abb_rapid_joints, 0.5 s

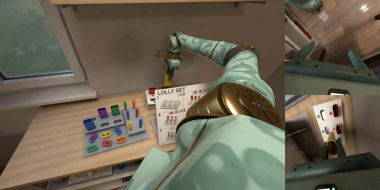R joints 116 97 -111 82 -126 107 -92, 320 -652 1020, 1 1 -100, 68 -73 0, 24. L joints 10 71 -37 106 83 -78 51, 323 430 799, 0 0 -100, 0 100 0, 110. Torso joints 372. Base. Head -54 43. Camera 103 -68 1414, 43 -60 -68, -81 -58 0
T_ROB_R: MoveAbsJ [115.5,97.2,-111.2,82.4,-125.8,107.0,-91.6], vmax, fine, tool0;
T_ROB_R: g_MoveTo 23.8;
T_ROB_L: MoveAbsJ [9.5,71.4,-37.0,105.6,82.9,-77.9,50.8], vmax, fine, tool0;
T_ROB_L: g_MoveTo 110.0;
Set_torso [371.8];
Set_base [0.0,0.0,0.0];
Set_head [-54.2,42.7];

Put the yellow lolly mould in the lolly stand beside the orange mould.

T_ROB_R: MoveAbsJ [108.6,92.8,-121.1,62.2,-107.1,87.4,-99.6], vmax, fine, tool0;
T_ROB_R: g_MoveTo 13.8;
T_ROB_L: MoveAbsJ [9.5,71.4,-37.1,105.5,82.9,-77.8,50.8], vmax, fine, tool0;
Set_base [0.0,-0.1,0.0];
